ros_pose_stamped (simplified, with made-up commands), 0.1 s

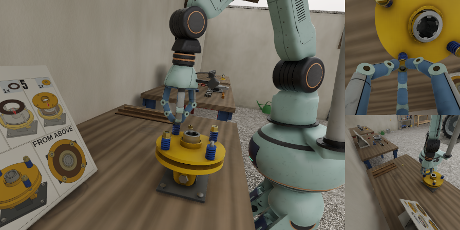R 332 260 972, 0 -1 -100, 70 71 -1, 12, tips 0 -14 145, 13 6 145, -12 7 146. Base. Camera 230 812 1145, 20 -94 -28, -97 -24 11
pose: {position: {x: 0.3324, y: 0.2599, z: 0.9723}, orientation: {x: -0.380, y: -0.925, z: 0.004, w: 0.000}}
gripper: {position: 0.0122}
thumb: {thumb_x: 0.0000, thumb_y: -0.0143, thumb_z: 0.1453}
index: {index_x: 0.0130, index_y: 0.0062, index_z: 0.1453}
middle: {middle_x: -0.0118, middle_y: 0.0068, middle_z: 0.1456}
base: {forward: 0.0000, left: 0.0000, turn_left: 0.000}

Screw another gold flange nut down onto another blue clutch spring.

pose: {position: {x: 0.3324, y: 0.2599, z: 0.9733}, orientation: {x: -0.600, y: -0.800, z: 0.004, w: 0.002}}
gripper: {position: 0.0000}
thumb: {thumb_x: 0.0000, thumb_y: -0.0065, thumb_z: 0.1415}
index: {index_x: 0.0022, index_y: 0.0020, index_z: 0.1396}
middle: {middle_x: -0.0015, middle_y: 0.0006, middle_z: 0.1395}
